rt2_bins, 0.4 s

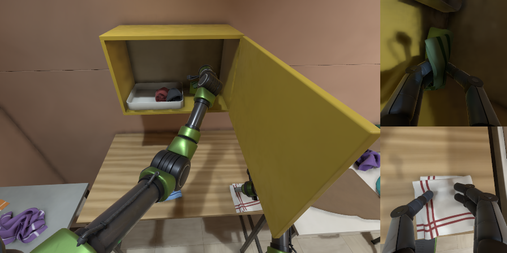R 589 -207 823, 53 0 -85, 20 -97 13, 40, tips 0 -29 146, 12 28 147, -12 28 147. L 925 47 1217, 77 13 -63, 62 11 78, 0, tips 0 9 147, 12 -8 148, -12 -7 148. Base. Head 7 39. Camera 120 10 1575, 77 10 -63, 13 -99 0

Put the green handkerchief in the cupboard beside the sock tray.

0 128 128 128 128 128 128 174 128 128 128 128 128 128 128 128 128 119 126 116 124 150 128 255 128 128 128 128 128 128 128 128 128 128 128 128 128 128
